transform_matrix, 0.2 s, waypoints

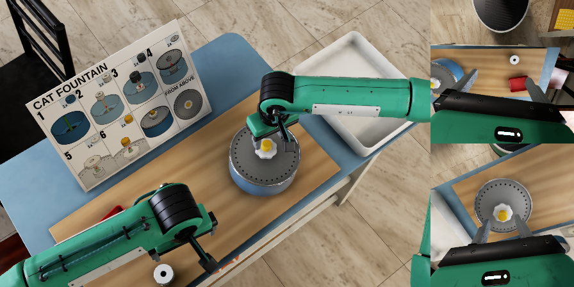R 576 -207 978, -1 -1 -100, 0 100 -1, 56. L 416 87 1064, 0 0 -100, 0 100 0, 110. Base. Camera 167 135 2045, 39 -19 -90, -44 -90 0
right matrix: -1.000 -0.001 -0.009 0.576 -0.001 1.000 -0.006 -0.207 0.009 -0.006 -1.000 0.978; gripper: 0.056
left matrix: -1.000 -0.001 -0.002 0.416 -0.001 1.000 0.002 0.087 0.002 0.002 -1.000 1.064; gripper: 0.110
base: 0.000 0.000 0.000

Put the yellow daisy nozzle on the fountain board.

right matrix: -1.000 -0.001 -0.004 0.577 -0.001 1.000 -0.003 -0.206 0.004 -0.003 -1.000 0.976
left matrix: -1.000 0.000 -0.001 0.415 0.000 1.000 0.002 0.087 0.001 0.002 -1.000 1.064
